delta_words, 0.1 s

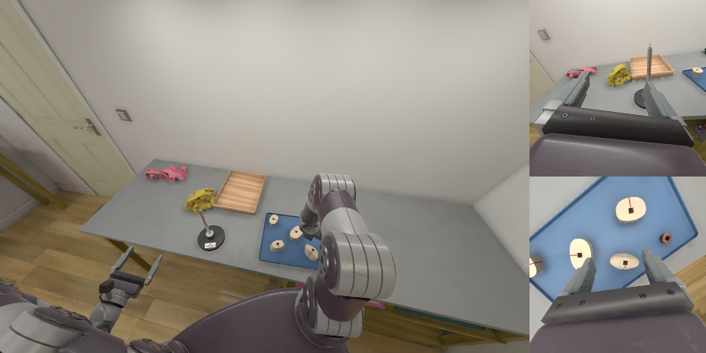R 233 779 419, 31 93 22, 81 -13 -57, 83. L -432 650 270, 13 7 99, 92 35 -14, 94. Base. Head -18 43. Camera 916, 0 69 72, 100 0 0

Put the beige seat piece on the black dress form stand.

R left 9 down 5 away 7 tipaway 2 cw 2 tipright 1 close 3 L right 1 tipaway 0 B500500500
